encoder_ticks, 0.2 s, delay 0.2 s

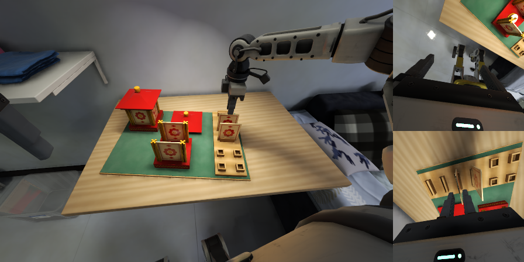R joints 110 50 -119 89 -77 77 -33, 489 -296 904, 0 0 -100, -93 38 0, 20. L joints 133 54 -96 126 -52 98 -107, 287 186 1089, 0 0 -100, 0 -100 0, 110. Torso joints 361. Base. Head -19 46. Camera 116 -27 1236, 66 -23 -72, -33 -94 0
3295,2616,693,3062,1172,2921,1670,20,3565,2666,951,3482,1451,3167,833,110,361,0,0,2048,1828,2569

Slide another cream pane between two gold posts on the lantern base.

3244,2611,684,3057,1145,2871,1676,17,3565,2666,951,3482,1451,3167,833,110,361,0,0,2048,1828,2569
